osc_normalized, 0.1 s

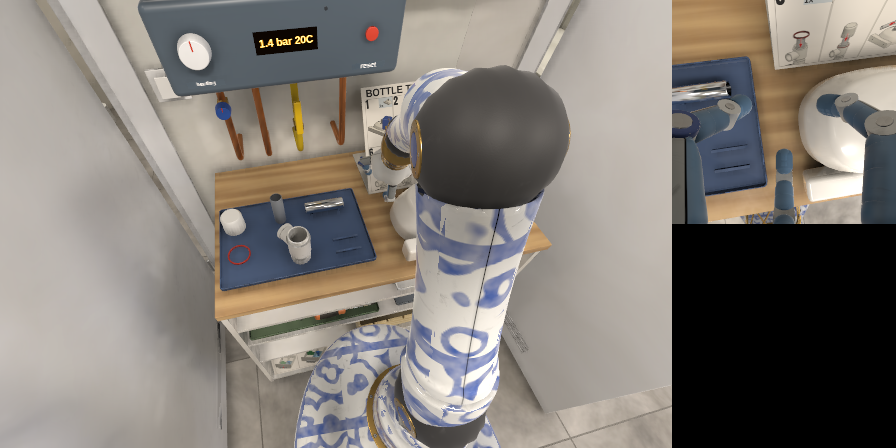R 550 -57 167, 49 -7 -87, -48 -85 -20, 66, tips 0 -41 147, 36 21 146, -35 21 146. Base. Camera 14 141 713, 60 -9 -80, -14 -99 0

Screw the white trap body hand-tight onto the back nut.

[-0.016, 0.150, -0.021, -0.060, 0.019, 0.183, 0.07, 0.000, 0.000, 0.000, 0.000, 0.000, 0.000, 0.000, 0.000, 0.000, 0.000, 0.000, 0.000]
